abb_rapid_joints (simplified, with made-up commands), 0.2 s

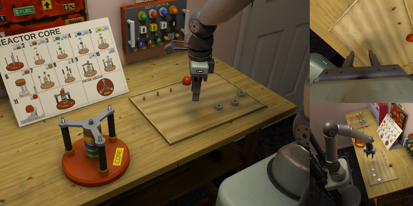R joints 4 8 16 128 -3 44 -42, 397 75 968, 0 0 -100, 84 -55 0, 44. Torso joints 500. Base. Camera -211 582 1479, 70 -42 -58, -51 -86 1
MoveAbsJ [3.6,7.6,16.2,128.4,-2.7,44.2,-42.2], v10, fine, tool0;
g_MoveTo 44.2;
Set_torso [500.4];
Set_base [0.0,0.0,0.0];

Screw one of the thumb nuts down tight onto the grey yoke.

MoveAbsJ [8.6,8.1,13.1,130.8,-2.8,41.3,-50.2], v300, fine, tool0;
Set_base [0.0,-0.2,0.0];
